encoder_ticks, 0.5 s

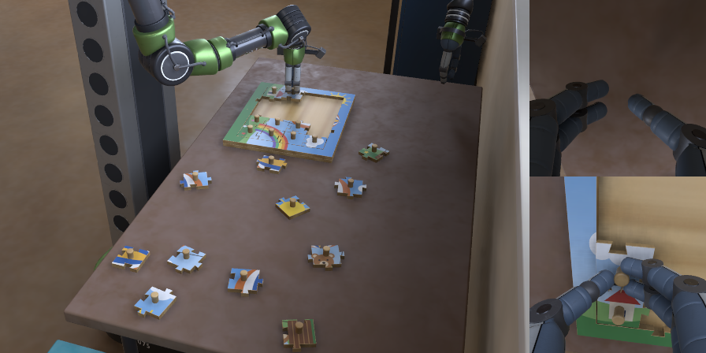R joints -60 7 91 36 -69 125, 268 234 45, -3 9 -100, 35 -93 -9, 6, tips 0 -12 146, 12 11 146, -12 12 146. L joints 26 43 41 36 -102 66, 642 424 81, 0 0 -100, -1 -100 0, 18, tips 0 18 146, 12 -17 147, -12 -17 147. Torso joints 660. Base. Camera 928 -1207 852, -38 72 -58, 89 46 0
1369,2125,3081,2454,1261,3466,6,0,-12,146,12,11,146,-12,12,146,2343,2542,2518,2458,884,2796,18,0,18,146,12,-17,147,-12,-17,147,660,0,0,2048

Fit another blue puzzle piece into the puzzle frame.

1369,2123,3076,2456,1267,3461,4,0,-10,145,12,11,146,-12,12,146,2343,2542,2519,2458,884,2797,18,0,18,146,12,-17,147,-12,-17,147,660,0,0,2048
